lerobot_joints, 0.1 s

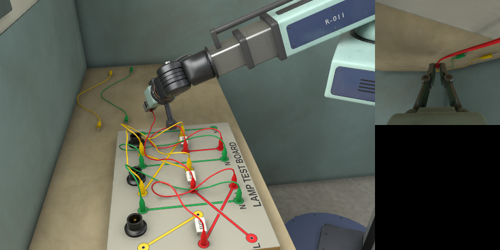R joints -33 68 55 56 -52 -59 -88, 634 196 19, 61 -41 -68, 56 83 1, 10. Torso joints 706. Base. Camera 119 967 528, 38 -76 -53, -90 -44 -2
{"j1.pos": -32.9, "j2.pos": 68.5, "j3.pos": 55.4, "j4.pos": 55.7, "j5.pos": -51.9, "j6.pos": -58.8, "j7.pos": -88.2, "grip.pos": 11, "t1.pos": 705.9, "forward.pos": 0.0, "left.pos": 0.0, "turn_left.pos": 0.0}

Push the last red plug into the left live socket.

{"j1.pos": -37.0, "j2.pos": 76.4, "j3.pos": 59.2, "j4.pos": 59.5, "j5.pos": -38.0, "j6.pos": -76.6, "j7.pos": -84.8, "grip.pos": 0, "t1.pos": 705.9, "forward.pos": 0.0, "left.pos": 0.0, "turn_left.pos": 0.0}
